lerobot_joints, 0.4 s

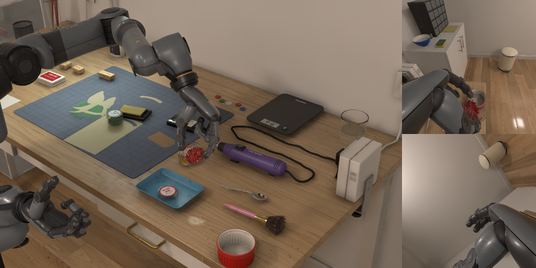R joints 34 32 -71 110 -66 -69 -96, 515 27 1034, 58 25 78, 81 -4 -59, 70, tips 17 3 124, 28 90 125, 6 90 124, -13 40 67. L joints 10 92 -1 120 82 -62 75, 561 339 1012, 7 -50 -87, -88 -45 18, 25, tips 16 -20 123, 26 -77 125, 6 -45 64, -14 -43 57. Torso joints 578. Camera 1287 -421 1710, -58 62 -53, 75 66 -3
{"right_j1.pos": 33.6, "right_j2.pos": 31.9, "right_j3.pos": -70.7, "right_j4.pos": 110.4, "right_j5.pos": -65.8, "right_j6.pos": -69.5, "right_j7.pos": -95.6, "right_grip.pos": 73, "right_thumb_x.pos": 16.8, "right_thumb_y.pos": 3.3, "right_thumb_z.pos": 123.7, "right_index_x.pos": 27.5, "right_index_y.pos": 90.0, "right_index_z.pos": 124.5, "right_middle_x.pos": 5.6, "right_middle_y.pos": 90.3, "right_middle_z.pos": 124.3, "right_ring_x.pos": -13.1, "right_ring_y.pos": 40.5, "right_ring_z.pos": 66.8, "left_j1.pos": 10.0, "left_j2.pos": 92.0, "left_j3.pos": -1.1, "left_j4.pos": 120.0, "left_j5.pos": 82.4, "left_j6.pos": -62.0, "left_j7.pos": 74.8, "left_grip.pos": 26, "left_thumb_x.pos": 16.4, "left_thumb_y.pos": -19.7, "left_thumb_z.pos": 123.5, "left_index_x.pos": 26.2, "left_index_y.pos": -76.7, "left_index_z.pos": 124.9, "left_middle_x.pos": 5.6, "left_middle_y.pos": -45.1, "left_middle_z.pos": 63.6, "left_ring_x.pos": -13.6, "left_ring_y.pos": -43.1, "left_ring_z.pos": 56.7, "t1.pos": 577.8}

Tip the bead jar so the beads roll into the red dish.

{"right_j1.pos": 33.6, "right_j2.pos": 31.9, "right_j3.pos": -70.7, "right_j4.pos": 110.3, "right_j5.pos": -66.0, "right_j6.pos": -69.6, "right_j7.pos": -95.5, "right_grip.pos": 73, "right_thumb_x.pos": 16.8, "right_thumb_y.pos": 3.4, "right_thumb_z.pos": 123.2, "right_index_x.pos": 27.5, "right_index_y.pos": 90.0, "right_index_z.pos": 124.8, "right_middle_x.pos": 5.6, "right_middle_y.pos": 90.5, "right_middle_z.pos": 124.7, "right_ring_x.pos": -13.2, "right_ring_y.pos": 39.8, "right_ring_z.pos": 66.4, "left_j1.pos": 32.6, "left_j2.pos": 76.0, "left_j3.pos": -24.0, "left_j4.pos": 103.6, "left_j5.pos": 72.4, "left_j6.pos": -65.2, "left_j7.pos": 44.5, "left_grip.pos": 10, "left_thumb_x.pos": 21.3, "left_thumb_y.pos": -45.1, "left_thumb_z.pos": 117.2, "left_index_x.pos": 24.3, "left_index_y.pos": -50.9, "left_index_z.pos": 117.9, "left_middle_x.pos": 5.6, "left_middle_y.pos": -44.6, "left_middle_z.pos": 64.2, "left_ring_x.pos": -13.5, "left_ring_y.pos": -43.2, "left_ring_z.pos": 56.7, "t1.pos": 578.4}
